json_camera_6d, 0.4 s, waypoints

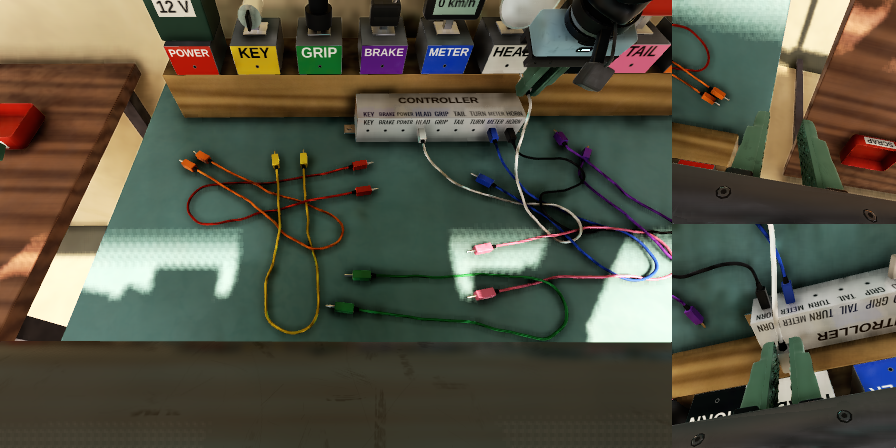R 306 -217 497, 0 20 98, -100 0 0, 11. L -402 -83 348, 1 20 98, -100 -1 1, 27. Base. Head 0 60. Camera 460, 0 -50 -87
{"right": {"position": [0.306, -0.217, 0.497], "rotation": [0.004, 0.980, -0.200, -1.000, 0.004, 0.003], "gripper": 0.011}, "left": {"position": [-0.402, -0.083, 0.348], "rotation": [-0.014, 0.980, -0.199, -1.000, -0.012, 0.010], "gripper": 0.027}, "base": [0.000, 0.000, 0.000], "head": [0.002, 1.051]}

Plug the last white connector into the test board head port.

{"right": {"position": [0.304, -0.240, 0.526], "rotation": [0.004, 0.980, -0.197, -1.000, 0.004, 0.003], "gripper": 0.000}, "left": {"position": [-0.402, -0.083, 0.348], "rotation": [-0.014, 0.980, -0.199, -1.000, -0.012, 0.010], "gripper": 0.027}, "base": [0.000, 0.000, 0.000], "head": [0.003, 1.051]}
